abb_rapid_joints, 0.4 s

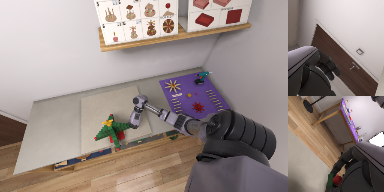R joints 6 19 81 69 -93 -134, 408 -259 89, 36 32 -88, -54 84 9, 10, tips 14 29 124, 22 63 124, 5 43 68, -11 40 60, -27 38 55. L joints -14 9 135 0 -40 0, 478 295 395, 69 8 -72, -73 12 -67, 42, tips 15 -18 124, 23 -76 125, 5 -75 125, -13 -76 122, -34 -76 109. Torso joints 695. Base. Head -60 58. Camera 194 -60 944, 27 -46 -84, -87 -50 0
T_ROB_R: MoveAbsJ [6.1,19.3,80.8,68.7,-93.0,-134.0], vmax, fine, tool0;
T_ROB_R: g_MoveTo 9.5;
T_ROB_R: Set_thumb [13.9,28.6,123.8];
T_ROB_R: Set_index [21.9,62.9,124.3];
T_ROB_R: Set_middle [5.0,43.4,68.1];
T_ROB_R: Set_ring [-11.5,40.4,60.0];
T_ROB_R: Set_little [-27.2,38.0,55.1];
T_ROB_L: MoveAbsJ [-14.2,8.6,134.8,-0.1,-40.4,0.2], vmax, fine, tool0;
T_ROB_L: g_MoveTo 42.3;
T_ROB_L: Set_thumb [15.2,-18.1,124.2];
T_ROB_L: Set_index [23.1,-75.6,125.2];
T_ROB_L: Set_middle [5.0,-75.3,125.1];
T_ROB_L: Set_ring [-13.4,-76.3,121.8];
T_ROB_L: Set_little [-34.2,-76.5,109.4];
Set_torso [694.8];
Set_base [0.0,0.0,0.0];
Set_head [-60.2,57.6];

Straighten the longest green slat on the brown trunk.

T_ROB_R: MoveAbsJ [2.9,19.3,84.8,69.3,-89.7,-130.3], vmax, fine, tool0;
T_ROB_R: g_MoveTo 0.0;
T_ROB_R: Set_thumb [17.9,48.6,117.8];
T_ROB_R: Set_index [20.9,46.9,118.3];
T_ROB_R: Set_middle [5.0,43.4,63.1];
T_ROB_R: Set_ring [-11.6,42.3,56.0];
T_ROB_R: Set_little [-27.3,39.3,51.8];
T_ROB_L: MoveAbsJ [-14.3,8.8,134.8,-0.2,-40.4,0.4], vmax, fine, tool0;
T_ROB_L: Set_thumb [15.3,-18.0,124.2];
T_ROB_L: Set_index [22.9,-75.2,125.2];
T_ROB_L: Set_middle [5.0,-74.8,125.3];
T_ROB_L: Set_ring [-13.7,-76.0,121.7];
T_ROB_L: Set_little [-34.4,-76.3,109.5];
Set_base [-0.2,0.2,0.0];
